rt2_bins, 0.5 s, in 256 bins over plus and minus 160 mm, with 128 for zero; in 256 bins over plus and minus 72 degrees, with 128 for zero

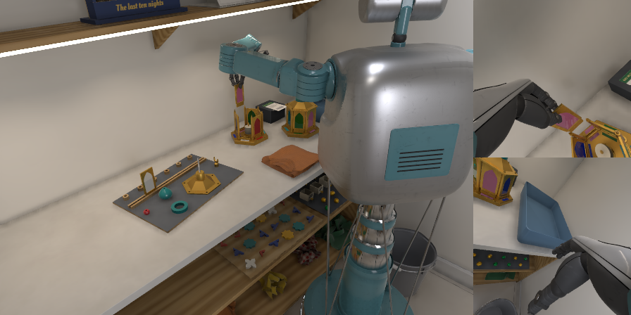R 399 -253 142, 0 0 -100, 100 0 0, 96, tips 15 -12 123, 21 106 124, 4 106 125. L 632 409 251, 2 1 -100, -80 -59 -2, 0, tips 15 -39 125, 22 -54 126, 3 -53 126. Base. Camera -878 512 733, 87 -4 -50, -8 -100 -6

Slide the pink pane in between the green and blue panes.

0 128 128 128 128 128 128 0 128 128 128 128 128 128 128 128 128 129 130 121 128 127 126 255 128 128 128 128 128 128 128 128 128 128 128 128
